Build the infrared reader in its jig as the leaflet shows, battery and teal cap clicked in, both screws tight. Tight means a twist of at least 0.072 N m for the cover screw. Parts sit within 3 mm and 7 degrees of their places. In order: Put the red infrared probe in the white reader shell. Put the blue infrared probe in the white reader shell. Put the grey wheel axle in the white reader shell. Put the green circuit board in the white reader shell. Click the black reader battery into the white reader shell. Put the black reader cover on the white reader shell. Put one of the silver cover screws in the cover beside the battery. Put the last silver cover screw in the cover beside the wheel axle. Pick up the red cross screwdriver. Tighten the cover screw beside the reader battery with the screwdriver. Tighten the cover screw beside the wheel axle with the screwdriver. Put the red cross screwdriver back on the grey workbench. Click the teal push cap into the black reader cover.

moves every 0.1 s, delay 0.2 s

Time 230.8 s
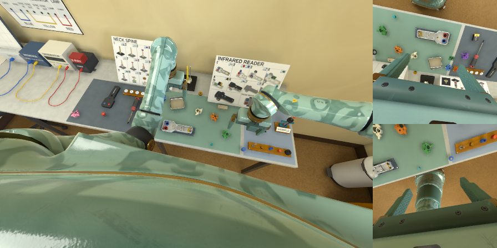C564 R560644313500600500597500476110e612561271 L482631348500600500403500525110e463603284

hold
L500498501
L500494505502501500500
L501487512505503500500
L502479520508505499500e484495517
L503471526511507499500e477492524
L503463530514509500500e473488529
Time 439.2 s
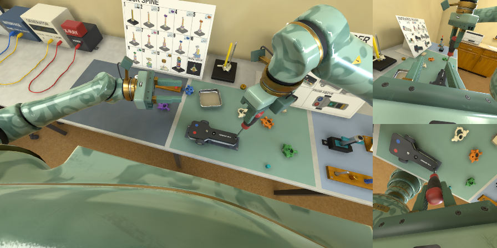C564 R545592299503600497588499548029e608555274 L495589319600507501501500400050e381578278

R500494501501482500500
R500493500501464501500
R500496499501449501500
R500498498500441500500
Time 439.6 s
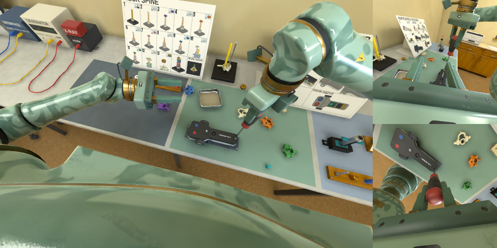C564 R545590299504600498578498563029e609553274 L495589319600507501501500400050e381578278

R500499499500440500500
R500499499500440500500
R500499499500439500500
R500499499500440501500e505488496
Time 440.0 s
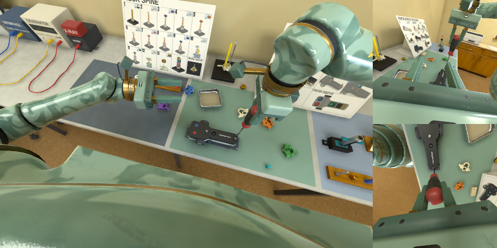C564 R545590299504600501504499600029e611546274 L495589319600507501501500400050e381578278

R501499499500440501500
R501499499500439500500
R501499499500440500500
R501499499500440500500
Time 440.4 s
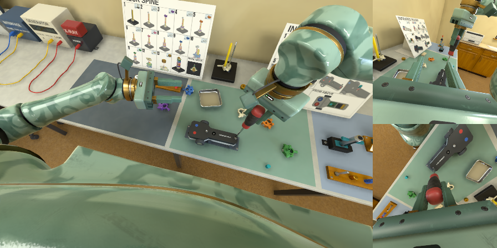C564 R546590298501600504425498567029e613540272 L495589319600507501501500400050e381578278

R501499499500440500500
R500499500500440500500
R500498500500440501500
R500499500499439501500
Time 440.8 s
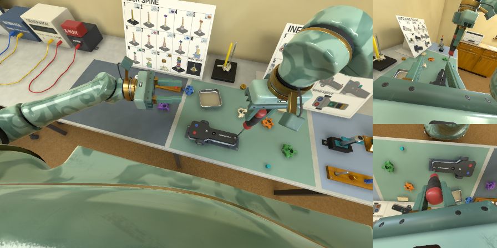C564 R546590298498600504401499486029e614534271 L495589319600507501501500400050e381578278

R501499500500439500500
R501499501500439500500
R500499500500440500500
R500499500500440500500
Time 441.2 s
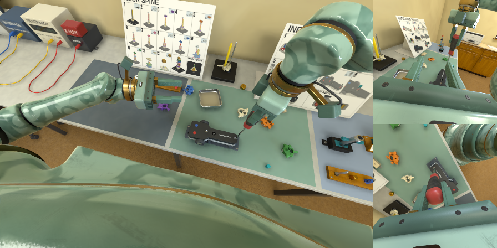C564 R546590299497600501449499414029e615529270 L495589319600507501501500400050e381578278

R500499500500439500500
R500499501500440501500
R499499500499440501500
R499499500500440500500
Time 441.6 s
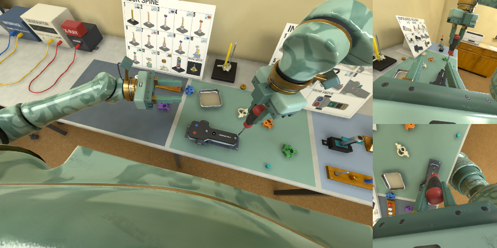C564 R546590299498600498533499406029e613523271 L495589319600507501501500400050e381578278

R499499500500440500500
R499499500500440500500
R500499500500440500500
R500499499500440500500
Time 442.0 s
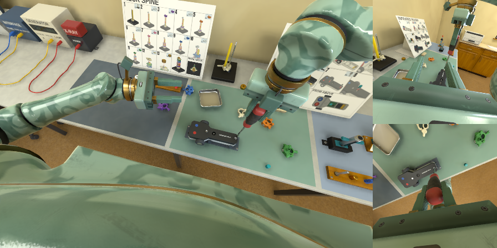C564 R546589299500600496594498466029e611519272 L495589319600507501501500400050e381578278

R499499499500443500500
R499499499500464500500
hold
R500499500500498500500
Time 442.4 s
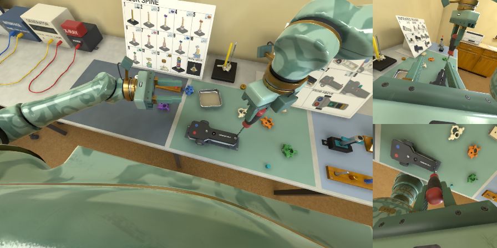C564 R545589299503600498589498545029e608514273 L495589319600507501501500400050e381578278

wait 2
R501501498
R502504497499501501500
R502507498
R501508499499504500500
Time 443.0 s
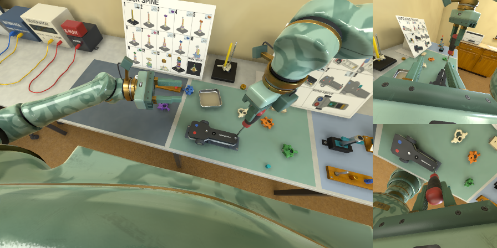C564 R546589299503600498587498550029e608514273 L495589319600507501501500400050e381578278

R499505500500525500500
R499502499500547499500
R500503500500560500500
R500503500500563500500
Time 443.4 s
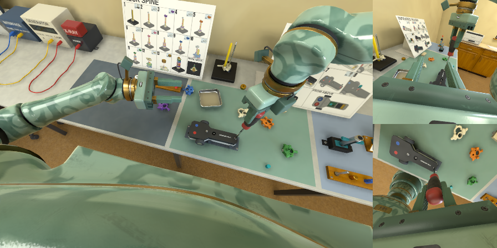C564 R546592299502600497593499537029e609516273 L495589319600507501501500400050e381578278

R500503501500562500500
R499502501500562500500
R499502501500563500500
R500502501500562500500
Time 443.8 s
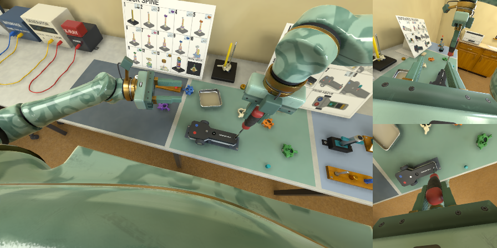C564 R546592299499600496588499452029e611521272 L495589319600507501501500400050e381578278

R500503501501563500500
R500503501501562500500
R500503501501562500500
R500503501501562500500
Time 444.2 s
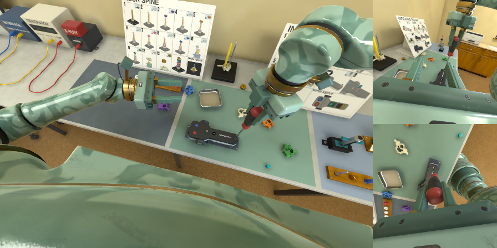C564 R546592299497600498517498401029e613526271 L495589319600507501501500400050e381578278

R500503502501563500500
R500503502501563500500
R500503502501562500500
R500503501501562500500
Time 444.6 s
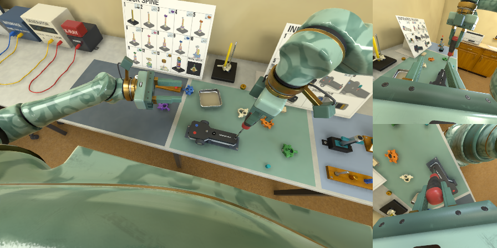C564 R546592299497600501433499425029e614531271 L495589319600507501501501400050e381578278

R500503501501563500500
R500503501502563500500
R500503501501563500500
R500503501501562500500
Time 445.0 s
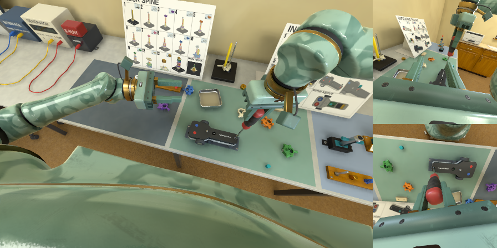C564 R546592299500600502400500505029e614536272 L495589319600507501501500400050e381578278

R500503501501563500500
R500503501501562500500
R500503501502563500500
R500503501502563500500
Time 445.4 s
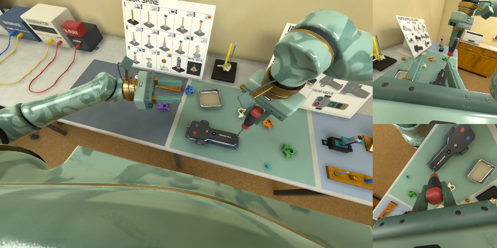C564 R546592299503600501442501582029e612542273 L495589319600507501501500400050e381578278

R499503501501563500500
R499503502501562500500
R499503501502562500500
R499503501502559500500
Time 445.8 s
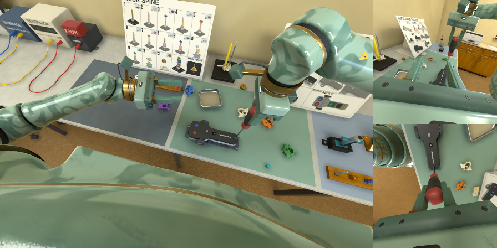C564 R546592299504600498528500596029e610549274 L495589319600507501501501400050e381578278

R500503501502538500500
R500503502502515501500
hold
hold
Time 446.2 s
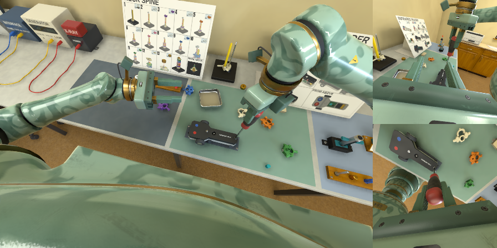C564 R545592299504600496586499550029e608555274 L495589319600507501501501400050e381578278

R499498501502492501500
R499494501502482501500e501495501
R499493500501464501500e502489501
R499496499501449501500e503485501
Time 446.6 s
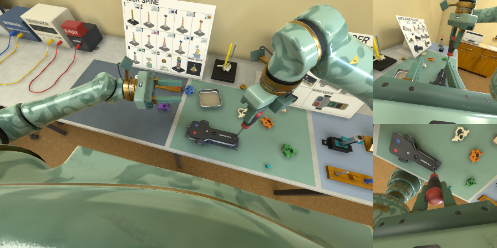C564 R545592299503600496586500551029e608555274 L495589319600507501501500400050e381578278

R499498498500441500500
R500499498500440500500
R500499498500440501500
R500499497500440501500
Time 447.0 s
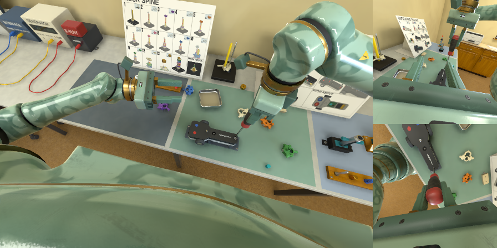C564 R545590299504600499536499593029e609550274 L495589319600507501501500400050e381578278

R501499497500439500500
R501499498500440500500
R501499499500440500500
R502498499500440501500
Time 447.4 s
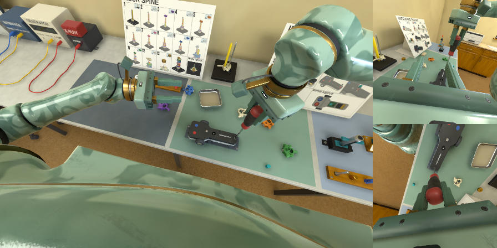C564 R545590298503600502451499587029e612542273 L495589319600507501501500400050e381578278

R502498499500440501500
R502499499500439501500
R502499500500439500500
R502499500500439500500
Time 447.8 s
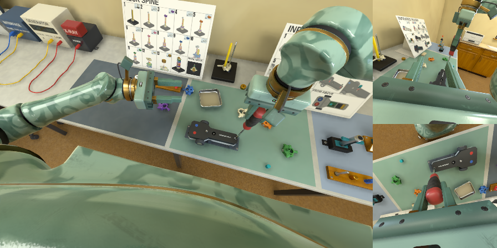C564 R546590298500600504402499518029e614536271 L495589319600507501501500400050e381578278

R501499501500440501500
R501499501500440501500
R501499502500440501500
R501499502500439501500
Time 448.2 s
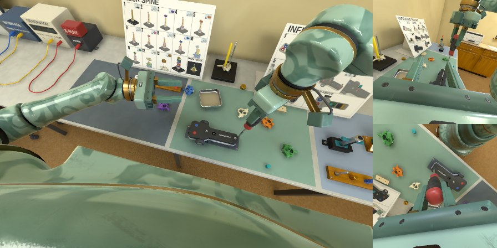C564 R546590298497600502423499436029e615531270 L495589319600507501501500400050e381578278

R500499501500439500500
R500499501501439500500
R499499501500439501500
R499499501500440501500
